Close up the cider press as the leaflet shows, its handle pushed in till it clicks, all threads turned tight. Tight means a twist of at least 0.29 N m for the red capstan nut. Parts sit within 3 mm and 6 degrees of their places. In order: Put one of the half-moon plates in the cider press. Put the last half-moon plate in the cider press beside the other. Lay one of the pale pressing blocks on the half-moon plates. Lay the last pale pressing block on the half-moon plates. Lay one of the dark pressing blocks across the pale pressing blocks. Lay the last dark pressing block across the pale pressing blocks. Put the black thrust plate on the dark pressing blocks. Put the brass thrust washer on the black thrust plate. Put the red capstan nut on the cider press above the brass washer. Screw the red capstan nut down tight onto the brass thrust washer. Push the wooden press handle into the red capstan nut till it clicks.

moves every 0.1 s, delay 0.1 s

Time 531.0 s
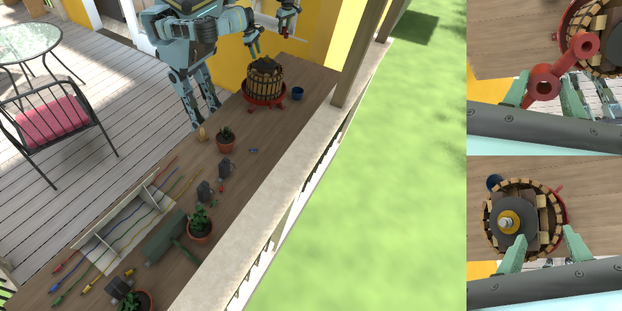C551 R530704592533593485456501410056e466642540 L573695648500600500417500443046e558661721

R464521465502486505500 L472496456500517500500e507493459
R465521465501486505500 L472496455500517500500e504490458
R465524465501485506500 L472499455500516500500e502488458
R466522465501485505500 L472500455499516500500e499490457
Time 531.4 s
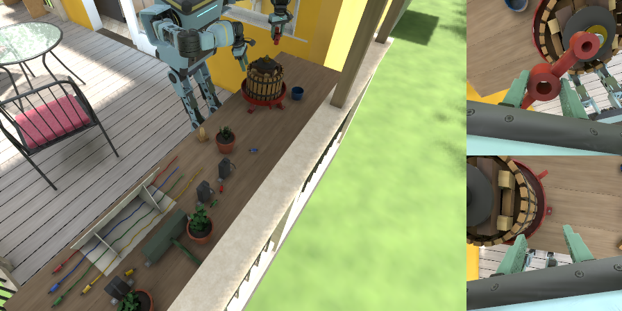C551 R514713576528596494477501403056e448648523 L561694629500600501406500467046e561657703

R464524465500486505500 L473506458500513501500e498498458
R465523464499486505500 L477507462500510500500
R465524464500485506500 L485512475500506500500
R465522464500485505500 L492513488
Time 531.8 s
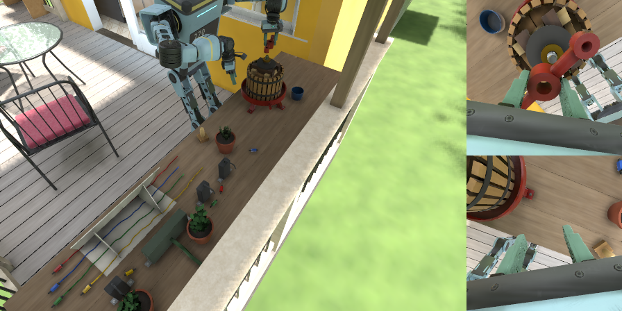C551 R499724560521598500499500400056e428654514 L550697610500600501401500486046e561655685

R465522466499485505500e459508494 L497508497
R465523465498485505500e462506497
R466523464498486505500e464507499
R466524464498486505500e467508501
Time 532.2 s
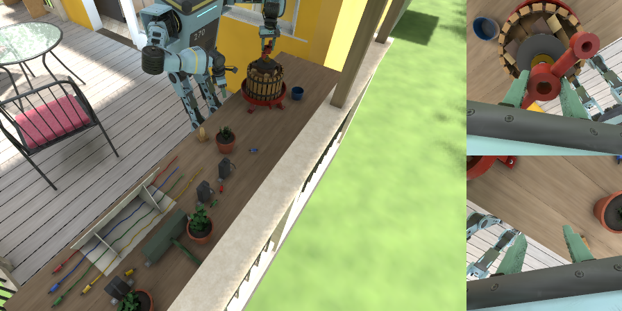C551 R481735543512599503525500403056e405659510 L548700607500600500401500488046e560656682

R466525464498485505500e470508502
R466525464498485505500e473508503
R466527465498486505500e476507503 L500499501
R468527466497487504500
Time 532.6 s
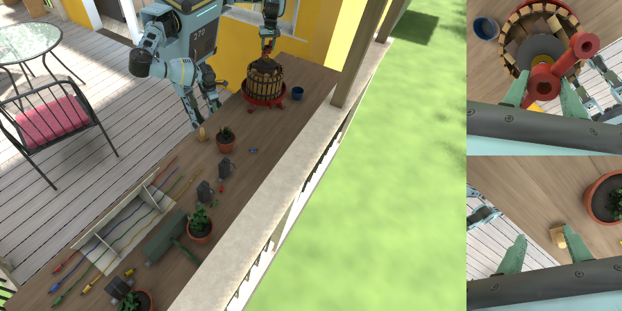C551 R468745529505600503543501410056e395662511 L548701607500600500401500488046e560656682

R471529469498490503500
R476530474499493502500
R485527484
R494522493
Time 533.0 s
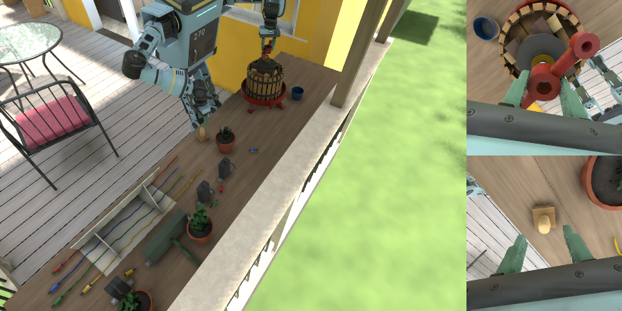C551 R454759514500600501557501418056e388666512 L548701607500600500401500488046e560657682

R499512498
hold
hold
hold
